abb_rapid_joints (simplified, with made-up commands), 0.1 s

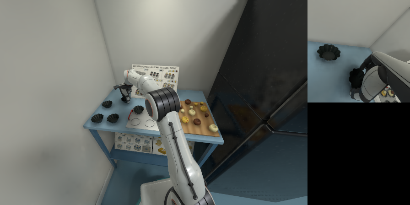R joints -16 35 70 -2 45 -27, 789 259 890, 0 0 -100, 90 44 0, 43, tips 21 20 177, 21 107 178, 9 61 101, -14 57 90, -30 56 81. Torso joints 363. Base. Head -10 39. Camera 27 142 1441, 76 -14 -63, -17 -98 0
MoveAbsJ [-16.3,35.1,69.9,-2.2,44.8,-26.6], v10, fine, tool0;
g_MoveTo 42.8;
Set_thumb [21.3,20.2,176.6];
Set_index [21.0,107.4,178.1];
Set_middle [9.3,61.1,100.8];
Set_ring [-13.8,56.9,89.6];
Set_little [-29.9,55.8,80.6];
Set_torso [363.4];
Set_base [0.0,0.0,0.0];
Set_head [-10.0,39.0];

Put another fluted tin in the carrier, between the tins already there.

MoveAbsJ [-16.1,34.7,66.5,-3.8,49.6,-27.6], v150, fine, tool0;
g_MoveTo 28.0;
Set_thumb [21.3,23.2,176.4];
Set_index [21.1,104.3,177.6];
Set_middle [9.3,62.0,98.4];
Set_ring [-14.3,58.0,86.8];
Set_little [-30.2,56.7,78.2];
